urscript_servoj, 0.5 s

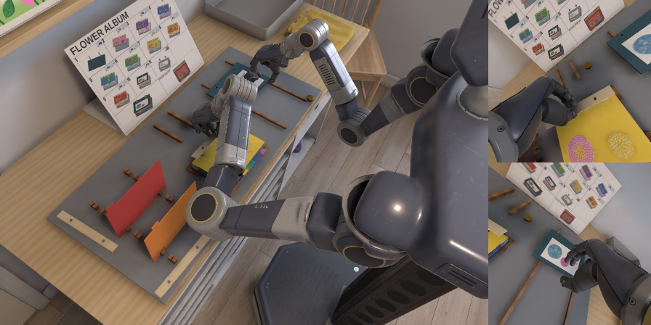R joints 19 27 -9 105 9 -94 -5, 520 -262 128, 0 0 -100, 100 -1 0, 30, tips 15 24 124, 23 69 125, 7 69 125, -10 40 66, -22 39 59. L joints 10 64 -75 79 35 -86 64, 543 -9 97, -14 0 -99, -99 -2 14, 4, tips 14 -34 125, 23 -50 124, 7 -56 127, -10 -41 58, -21 -41 52. Torso joints 601. Base. Camera 161 547 941, 24 -51 -83, -85 -53 7
servoj([0.3244, 0.4661, -0.1529, 1.8256, 0.1644, -1.6364, -0.0890]) # right
rq_move(176) # right
set_thumb([0.015, 0.024, 0.124]) # right
set_index([0.023, 0.069, 0.125]) # right
set_middle([0.007, 0.069, 0.125]) # right
set_ring([-0.010, 0.040, 0.066]) # right
set_little([-0.022, 0.039, 0.059]) # right
servoj([0.1731, 1.1174, -1.3041, 1.3802, 0.6114, -1.5032, 1.1087]) # left
rq_move(245) # left
set_thumb([0.014, -0.034, 0.125]) # left
set_index([0.023, -0.050, 0.124]) # left
set_middle([0.007, -0.056, 0.127]) # left
set_ring([-0.010, -0.041, 0.058]) # left
set_little([-0.021, -0.041, 0.052]) # left
set_torso([0.601])
set_base([0.000, 0.000, 0.0000])

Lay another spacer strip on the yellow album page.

set_thumb([0.015, 0.025, 0.124]) # right
set_middle([0.007, 0.069, 0.126]) # right
set_ring([-0.010, 0.040, 0.065]) # right
set_little([-0.021, 0.039, 0.059]) # right
servoj([0.1754, 1.0997, -1.3180, 1.3840, 0.5797, -1.4902, 1.1316]) # left
rq_move(255) # left
set_thumb([0.015, -0.042, 0.122]) # left
set_middle([0.006, -0.050, 0.124]) # left
set_base([0.000, 0.000, 0.0002])
